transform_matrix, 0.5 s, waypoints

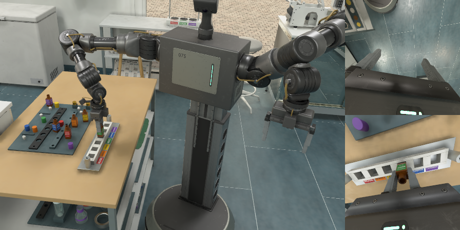R 285 -417 89, 0 0 -100, -93 -37 0, 27. L 436 436 421, 0 0 -100, 0 100 0, 110. Base. Camera 1307 475 990, -77 -37 -52, -46 89 4
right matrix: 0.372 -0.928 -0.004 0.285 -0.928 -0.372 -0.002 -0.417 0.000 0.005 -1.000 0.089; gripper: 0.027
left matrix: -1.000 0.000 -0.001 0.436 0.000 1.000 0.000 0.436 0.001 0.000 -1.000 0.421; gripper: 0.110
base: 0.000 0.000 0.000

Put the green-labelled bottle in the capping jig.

right matrix: 0.372 -0.928 -0.005 0.286 -0.928 -0.372 -0.001 -0.415 -0.001 0.005 -1.000 0.089; gripper: 0.018
left matrix: -1.000 0.000 0.000 0.436 0.000 1.000 -0.001 0.436 0.000 -0.001 -1.000 0.421
